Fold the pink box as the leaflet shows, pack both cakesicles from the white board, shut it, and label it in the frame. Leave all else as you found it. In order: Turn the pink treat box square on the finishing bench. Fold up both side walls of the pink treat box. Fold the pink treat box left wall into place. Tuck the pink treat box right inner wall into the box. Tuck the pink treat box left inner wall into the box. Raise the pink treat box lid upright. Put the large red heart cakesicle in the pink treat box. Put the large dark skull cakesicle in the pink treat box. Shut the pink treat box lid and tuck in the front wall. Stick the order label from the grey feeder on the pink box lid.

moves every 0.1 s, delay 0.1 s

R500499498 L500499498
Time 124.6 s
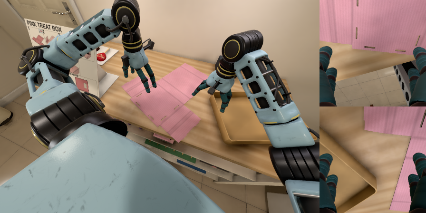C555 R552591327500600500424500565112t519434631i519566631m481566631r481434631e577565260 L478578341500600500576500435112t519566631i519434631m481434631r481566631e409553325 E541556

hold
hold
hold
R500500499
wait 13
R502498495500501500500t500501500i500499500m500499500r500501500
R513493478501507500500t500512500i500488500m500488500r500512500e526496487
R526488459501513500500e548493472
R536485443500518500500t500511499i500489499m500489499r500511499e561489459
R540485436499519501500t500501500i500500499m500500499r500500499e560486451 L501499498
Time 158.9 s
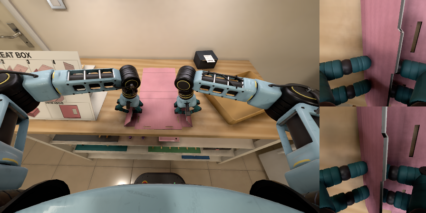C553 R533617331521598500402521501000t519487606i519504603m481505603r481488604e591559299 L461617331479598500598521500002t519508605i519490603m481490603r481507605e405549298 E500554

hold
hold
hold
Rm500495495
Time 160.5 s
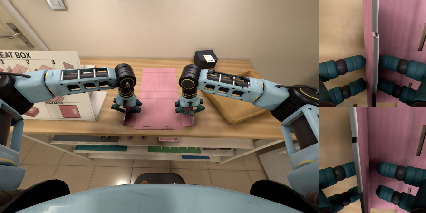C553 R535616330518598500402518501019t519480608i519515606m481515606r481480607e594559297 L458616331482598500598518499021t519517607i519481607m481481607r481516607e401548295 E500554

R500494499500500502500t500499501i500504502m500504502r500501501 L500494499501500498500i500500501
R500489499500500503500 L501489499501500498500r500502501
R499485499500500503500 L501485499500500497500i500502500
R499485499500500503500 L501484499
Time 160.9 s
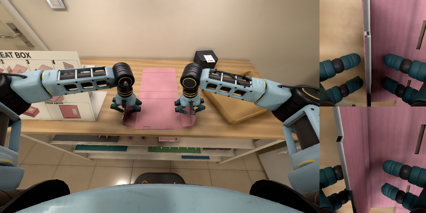C553 R535614330516599500401516500024t519479609i519520609m481520609r481478609e596558296 L458614331484599500599516499026t519520609i519478609m481479609r481520609e400547294 E500554

R499489499 L501489499500500498500
L501494499
hold
hold
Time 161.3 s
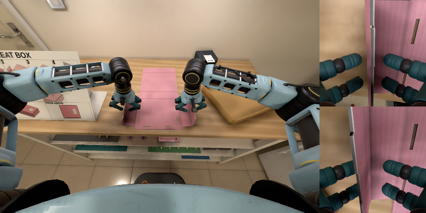C553 R535610330514599500401514500024t519479609i519520609m481520609r481479609e596557296 L459610331486599500599514499025t519520609i519479609m481479609r481520609e400546294 E500554

hold
Rt500505500i500495500m500495500r500505500 Lt500495500i500505500m500505500r500495500
hold
Rt500505500r500505500 Lt500495500i500505500m500505500r500495500
Rt500499500i500495500m500495500r500505500 Lt500495500i500505500m500505500r500495500
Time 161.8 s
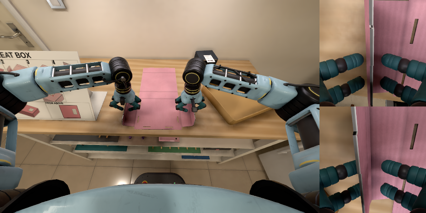C553 R535610330514599500401514500017t519483609i519516609m481516609r481483609e596557296 L459610331486599500599514499017t519516609i519483609m481483609r481516609e400546294 E500554

Ri500495500r500505500 Lt500495500i500505500m500505500r500495500
Rm500495500r500500501 Lt500495500i500505500m500505500r500495500
Ri500495500m500495500r500499500 Lt500495500i500499500m500499500r500495500
Ri500495501r500498500 Lt500495500i500498500m500498500r500495500
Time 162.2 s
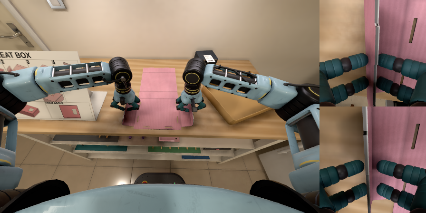C553 R535610330514599500401514501013t519482609i519511609m481511609r481486609e596557296 L459610331486599500599514499006t519510609i519488609m481488609r481511609e400546294 E500554

Rm500495501 Lt500495500m500498500r500495500
Ri500495501m500495501 Lr500495500
Rt500501500i500499500m500499500r500501500 Lt500498498i500506497m500506497r500496497
Rt500506496i500493494m500494495r500509495 Lt500494495i500514492m500513492r500491492
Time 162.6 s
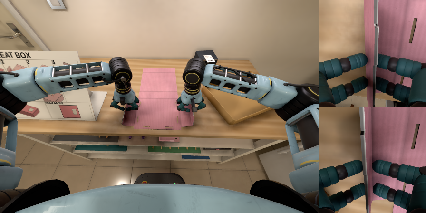C553 R535610330514599500401514500008t519482609i519506610m481506609r481485609e596557296 L459610331486599500599514499002t519505609i519487609m481487609r481505608e400546294 E500554

Rt500505500i500498500m500498500r500505500 Lt500491491i500519486m500518486r500486487
Rt500504501i500499501r500499501 Lt500490491m500517487r500486487
Rt500503502i500501502m500502502 Lm500515488
Rt500501499i500498498m500498498r500503498 Lt500491492
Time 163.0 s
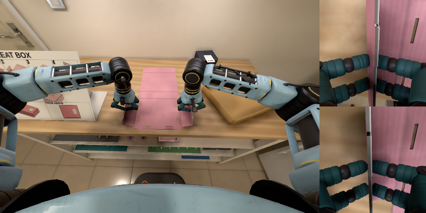C553 R535610330514599500401514501001t519487609i519504609m481504609r481487609e596557296 L459610331486599500599514499000t519504607i519491607m481491607r481504607e400546294 E500554

Rt500505495i500491492m500491492r500511493
Rt500509492i500485486m500485487r500517487
Rt500510492i500484485m500484486r500517486
Rm500486487
